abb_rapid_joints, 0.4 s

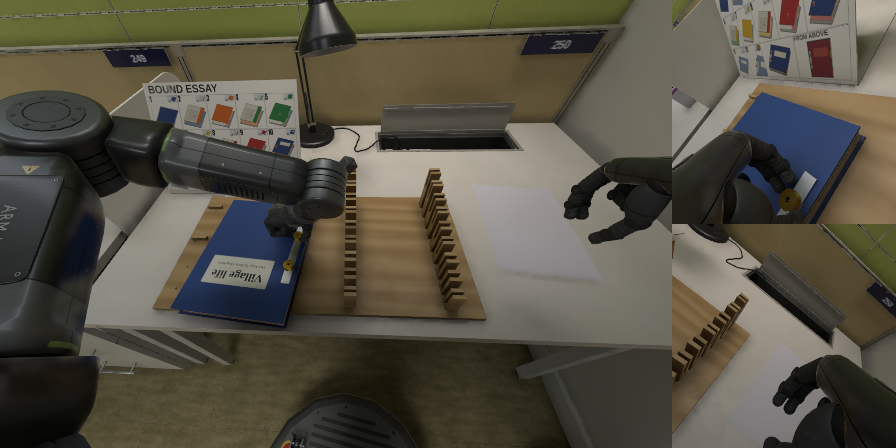R joints 86 69 -49 123 76 -88 40, 467 -280 216, 0 0 -100, 99 17 0, 30, tips 15 25 124, 24 69 125, 7 69 126, -10 40 66, -21 39 59. L joints 113 32 -113 113 75 -103 148, 477 197 63, 1 0 -100, -36 -93 0, 23, tips 15 -28 124, 24 -67 125, 7 -66 125, -10 -40 66, -21 -39 59. Torso joints 174. Base. Head 13 40. Camera 165 18 500, 62 17 -76, 22 -98 -4
T_ROB_R: MoveAbsJ [86.5,68.5,-49.2,122.8,76.3,-88.4,39.7], vmax, fine, tool0;
T_ROB_R: g_MoveTo 29.6;
T_ROB_R: Set_thumb [14.8,24.6,124.2];
T_ROB_R: Set_index [23.8,69.2,125.5];
T_ROB_R: Set_middle [6.6,69.2,125.5];
T_ROB_R: Set_ring [-9.8,40.4,66.0];
T_ROB_R: Set_little [-21.5,38.9,59.5];
T_ROB_L: MoveAbsJ [113.5,32.3,-112.6,112.9,74.5,-102.7,147.9], vmax, fine, tool0;
T_ROB_L: g_MoveTo 23.5;
T_ROB_L: Set_thumb [14.6,-27.8,124.2];
T_ROB_L: Set_index [23.8,-66.9,125.2];
T_ROB_L: Set_middle [6.5,-65.7,125.4];
T_ROB_L: Set_ring [-9.8,-40.2,66.1];
T_ROB_L: Set_little [-21.4,-39.2,59.4];
Set_torso [174.0];
Set_base [0.0,0.0,0.0];
Set_head [12.7,39.7];

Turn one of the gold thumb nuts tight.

T_ROB_R: MoveAbsJ [86.8,68.5,-49.0,122.8,76.5,-88.7,39.7], vmax, fine, tool0;
T_ROB_R: g_MoveTo 29.7;
T_ROB_R: Set_thumb [14.9,24.9,124.2];
T_ROB_R: Set_index [23.8,68.7,125.4];
T_ROB_R: Set_middle [6.6,68.4,125.5];
T_ROB_R: Set_ring [-9.8,40.4,66.1];
T_ROB_R: Set_little [-21.3,38.9,59.5];
T_ROB_L: MoveAbsJ [117.3,26.1,-117.8,102.9,90.8,-103.0,163.4], vmax, fine, tool0;
T_ROB_L: g_MoveTo 15.8;
T_ROB_L: Set_thumb [15.6,-34.3,123.2];
T_ROB_L: Set_index [23.7,-63.3,125.2];
T_ROB_L: Set_middle [6.0,-61.6,124.2];
T_ROB_L: Set_ring [-9.7,-40.1,65.3];
T_ROB_L: Set_little [-21.2,-39.2,59.5];
Set_torso [171.7];
Set_base [-0.1,0.2,0.0];
Set_head [12.8,39.8];
